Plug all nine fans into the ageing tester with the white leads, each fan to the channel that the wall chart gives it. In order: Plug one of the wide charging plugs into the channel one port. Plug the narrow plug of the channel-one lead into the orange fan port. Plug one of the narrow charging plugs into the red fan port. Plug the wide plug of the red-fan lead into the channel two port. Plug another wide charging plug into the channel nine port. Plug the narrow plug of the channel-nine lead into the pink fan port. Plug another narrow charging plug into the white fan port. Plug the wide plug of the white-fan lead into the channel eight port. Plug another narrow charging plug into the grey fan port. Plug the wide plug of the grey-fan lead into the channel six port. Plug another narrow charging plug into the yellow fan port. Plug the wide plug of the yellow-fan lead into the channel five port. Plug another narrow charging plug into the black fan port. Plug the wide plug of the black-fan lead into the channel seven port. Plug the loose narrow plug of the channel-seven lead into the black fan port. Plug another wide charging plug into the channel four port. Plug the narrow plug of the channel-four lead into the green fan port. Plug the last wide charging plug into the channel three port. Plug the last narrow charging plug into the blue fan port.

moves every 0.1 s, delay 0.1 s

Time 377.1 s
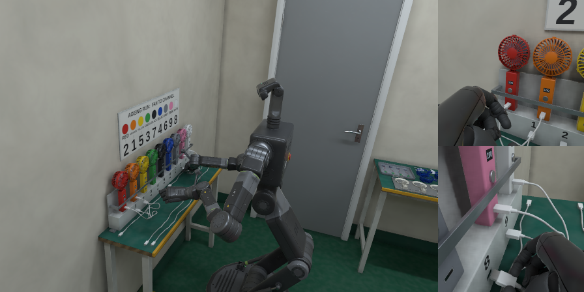C522 R459751741446581523537498593004t518533606i518560608m506544567r490542560l478540554e555712699 L449716598448566554585534540009t517470606i518436608m507456574r490460566l479461559e521691508

R498499501
R500497501
R501494500
R501493500
R500493501
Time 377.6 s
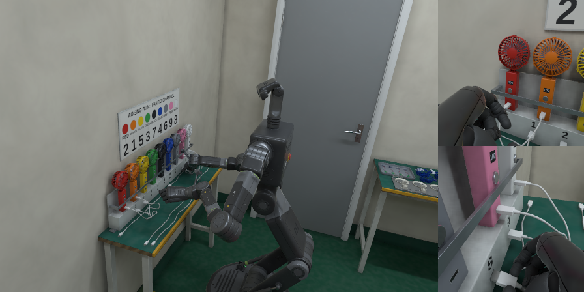C522 R459750741445581523537498593004t518533606i518560608m506544567r490542560l478540554e554712699 L449716598448566554585534540009t517470606i518436608m507456574r490460566l479461559e521691508

R500495501
hold
hold
hold
Rt500504499i501494498m500500501l501500501
Rt500507497i501491496m500501499r500500499l501501500
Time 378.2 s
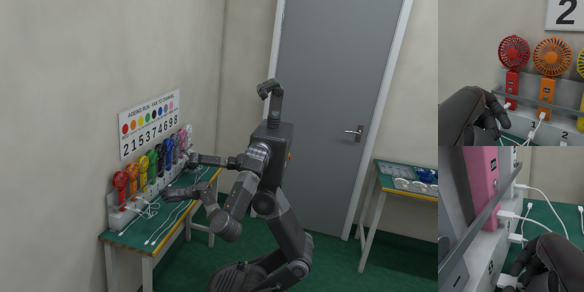C522 R459749741445581523537498593004t518533606i518560608m506544567r490542560l478540554e554711700 L449716598448566554585534540009t517470606i518436608m507456574r490460566l479461559e521691508

R499500501499501501500t501508496i502490495m500501498r500500498l501501498
R498500501498502501500t501509496i502490495m500500497r500501497
R496499502498502501500m500500497l500501498
R495499502497502501500t501511495i502488494r500501498
R495499502497502501500t502513493i503486492m500501498l500501499
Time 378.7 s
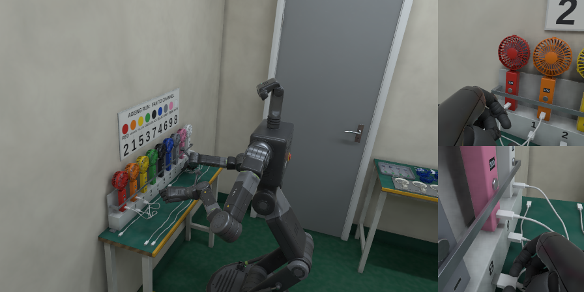C522 R458749741445581523539500592004t518533606i518560608m506544565r490543557l479541552e553711699 L449716598448566554585534540009t517470606i518436608m507456574r490460566l479461559e521691508

R495499502497502501500t502515492i503484491
R495499502t503517491i504482489
Rt503518490i503481488
Rt504519490i503480487
Rt505519490
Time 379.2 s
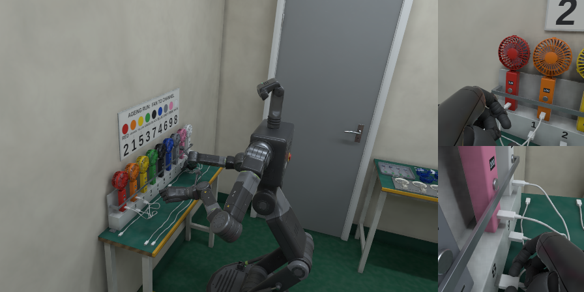C522 R457749741445581521541504591004t515534606i519560609m506545563r490543556l478542551e551710699 L450716598448566554585534540009t517470606i518436608m507456574r490460566l479461559e521691508

hold
R496499501500501500500
R495499502
R493499502500501500500
R492498503500501501500
